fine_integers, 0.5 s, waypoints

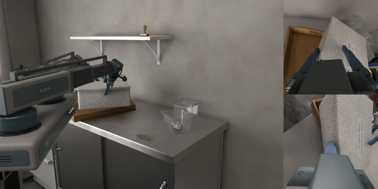R 265 627 182, -34 50 -80, 4 86 52, 0. L 236 841 214, 75 -3 -66, 41 -77 49, 80. Camera 423 -972 563, 5 97 -24, 100 -5 -2
26514,62748,18170,784,-26889,-7587,0,23630,84120,21375,24686,8698,11031,8000

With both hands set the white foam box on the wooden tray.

25214,70647,18372,4378,-25929,-6891,22,17262,89381,21375,23791,12349,11763,8000
